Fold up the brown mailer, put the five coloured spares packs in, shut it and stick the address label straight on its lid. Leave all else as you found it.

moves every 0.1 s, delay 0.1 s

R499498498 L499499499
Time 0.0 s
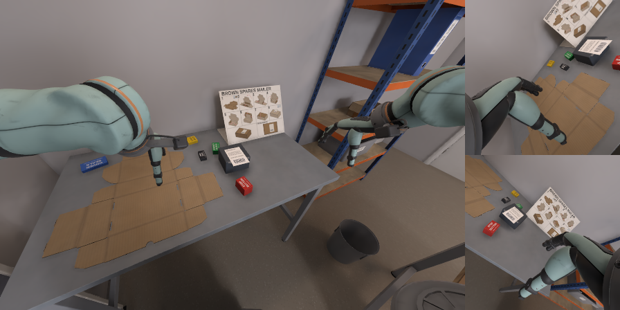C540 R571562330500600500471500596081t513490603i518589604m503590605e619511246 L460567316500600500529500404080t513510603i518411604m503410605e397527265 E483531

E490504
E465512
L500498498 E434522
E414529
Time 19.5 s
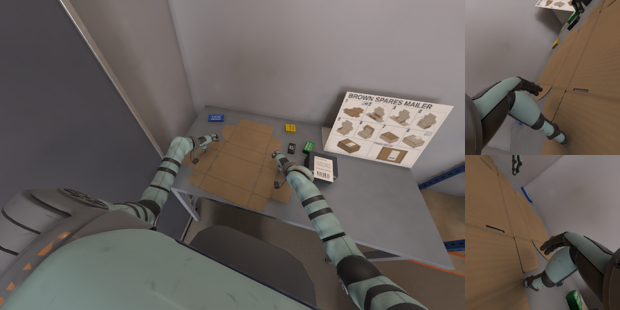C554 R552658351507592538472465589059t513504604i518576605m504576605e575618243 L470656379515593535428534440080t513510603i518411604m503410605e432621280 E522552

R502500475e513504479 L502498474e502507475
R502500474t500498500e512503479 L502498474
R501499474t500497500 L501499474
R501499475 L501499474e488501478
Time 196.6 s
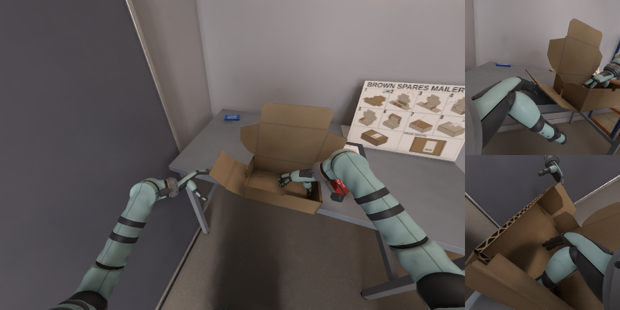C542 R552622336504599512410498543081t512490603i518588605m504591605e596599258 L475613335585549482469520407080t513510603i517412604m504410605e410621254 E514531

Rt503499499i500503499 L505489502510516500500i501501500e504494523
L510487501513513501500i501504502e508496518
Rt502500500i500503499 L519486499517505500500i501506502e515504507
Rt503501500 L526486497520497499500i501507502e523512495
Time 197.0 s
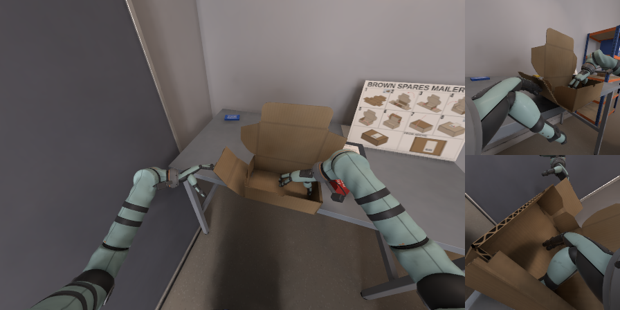C542 R553622336503599513410497543081t513489602i518590604m504591605e596599257 L478609336580553473450535420080t513510603i517413604m504410605e411618264 E514531

Rt501502501m500496502 L528487495519494500500e527515489
Rt503502501i500499501 L528488494518492502500i501503501e527514488
Rm500495502 L527489492515491504500e525512486
Rt502502500 L525491490512490506500i500502500e525511486
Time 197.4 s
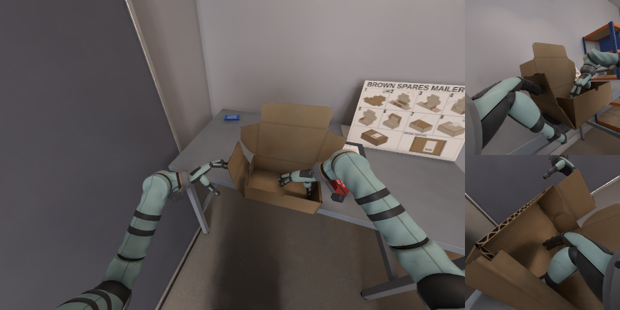C542 R552622336503599513410497543081t513490603i518590604m503591605e596599257 L490604335581559497457555429080t513510603i518419606m504410605e421624260 E514531

Rt504501500m500494502 L524492490510489506500i500501500e525509486
Rt503502500 L524493490508489506500e520507489
Rt504502500 L522493491506490507500e516504493
Rt503502500m500493501 L520494493505491506500i500501500e513502497
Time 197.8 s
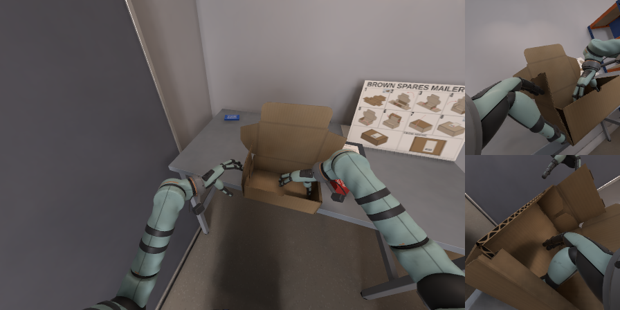C542 R552622336503599513410497543081t513491602i518589604m504592605e596599258 L500601331573566519463561430080t513510603i517421606m504410605e431628254 E514531

Rt503503500 L519495496504495504500e506499504
Rt501503500m500492501 L518496500503499503500e499497513
Rt500503500 L516499503501502505500e495494520
Rt503503501m500492502 L515502506500503506500e499494521
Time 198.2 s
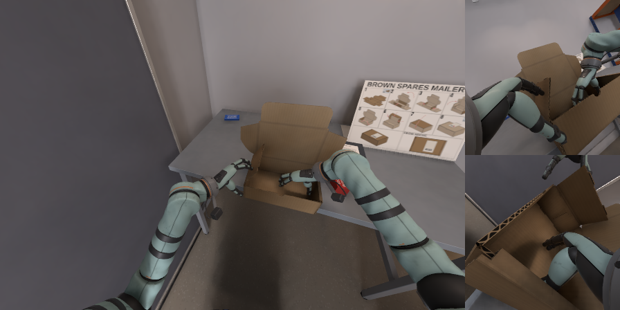C542 R552622336503599513410497543081t513491602i518589604m503591605e596599258 L507599331567569527463563431080t513510603i517422606m504410605e434628255 E514531

Rt502502501m500491502 L514503507499502507500i502500501e505494519
Rt502503501 L514504508498502508500i502501501
Rt500503501m500491502 L513503509495502511500
Rt503503501 L511504509493502514500
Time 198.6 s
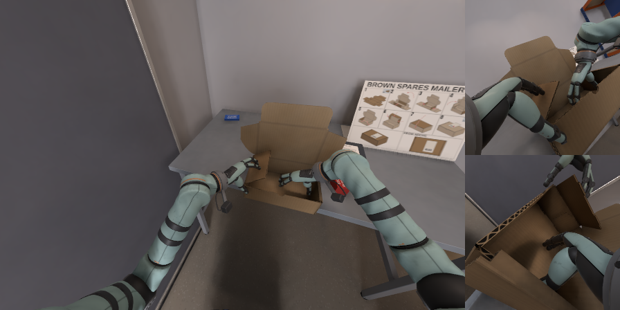C542 R552622336503599513410497543081t513491602i518589604m503591605e596599258 L513602334560577523454556431080t513510603i518422607m504410605e435625264 E514531

Rt504502501m500490502 L509504508492502516500
L508504506491502516500i499499500
Rt502502500i500499500 L507505505491501516500t499498501
Rm501490502 L505505503491500516500i499498499
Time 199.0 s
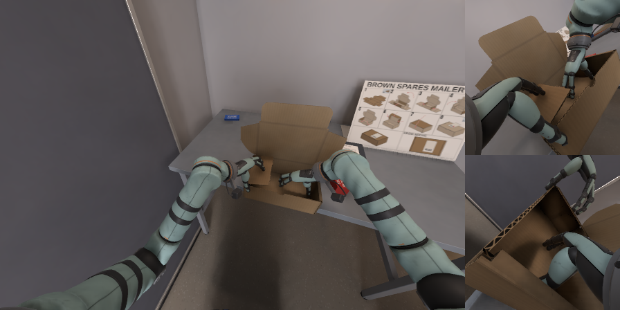C542 R552622336503599513410497543081t513491602i518589604m503591605e596600258 L516604336541591511441535427080t514512602i518422607m504410605e440619277 E514531

Rt500503500i500500501 L505505502491500516500i499497499
Rt504502501m501489502 L504506501491499516500t499495501i499496499
L503507499494496516500i500493499
Rt503502501 L502508496497492516500t500494502i500492499
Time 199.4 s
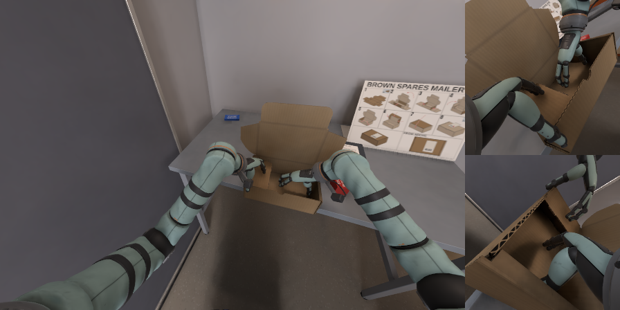C542 R552622336503599513410497543081t513491602i518589604m503591605e596600258 L517607337518598499437511423080t512512602i517419606m504409605e445612287 E514531

Ri500501500 L501508495498491517500i500493499m499502501e511489511
Rt501503501m500489502 L501508496498491517500m499504501e510487512
Rt499503501m500488502 L501508497497491516500t501498500e513487511
Rt503502501i500501500 L500507498497492515500m499506502e512486512
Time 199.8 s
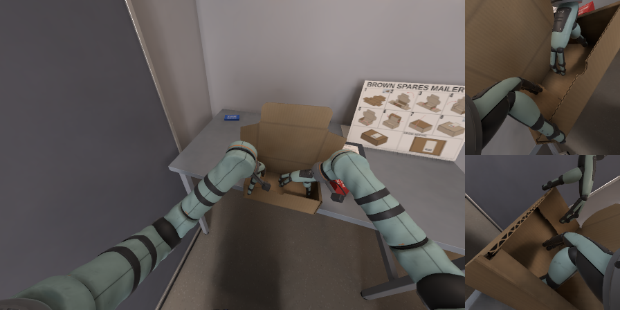C542 R552622336503599513410497543081t514491602i518589604m503591605e596600258 L516611335494600497448494415080t512509604i518412604m504407604e450607291 E514531

Rt503502500 L500503499498495510500m499506502e507490509
Rt502502500 Lt500502499
Rt500502500 Lt500503500m499505501
Rt503502501m500487502 Lt500503500
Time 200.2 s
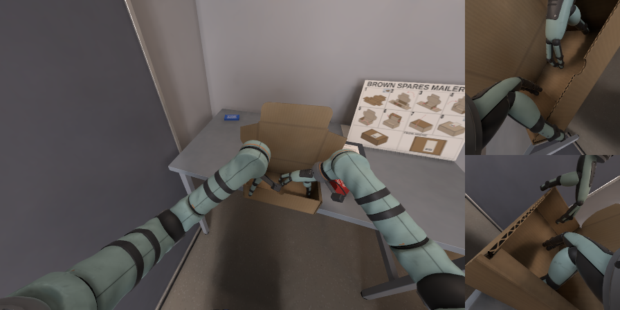C542 R552622336503599513410497543081t514491602i518589604m503591605e596599257 L516612334482598494454486412080t513508603i518411604m504410606e453603294 E514531

Rt503502501 Lm498504500
Rt502502501
Rt499503500m501487501
R502505499t503502500 L500500500
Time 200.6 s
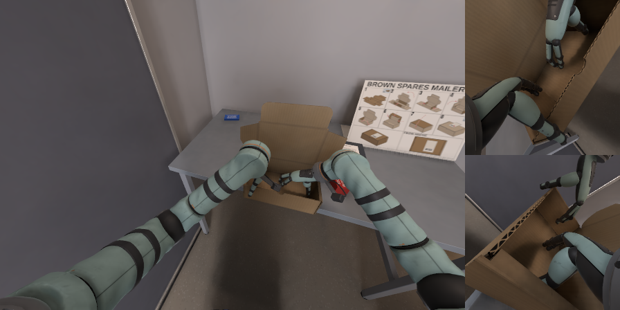C542 R552622336502599513410497543081t514491602i518589604m503590605e596599257 L516612334483598494454486412080t513511603i518411604m504411605e453603294 E514531

R504505498 L502500499 B500500502
R507505496499502498500t502502501 L505500498500501500500 B500500505
R511505494499503499500t500502501m501489502 L509500497500502500500m499502500 B501501509
R514505492498503499500t503502501 L512499496499502500500m499501500 B501501512
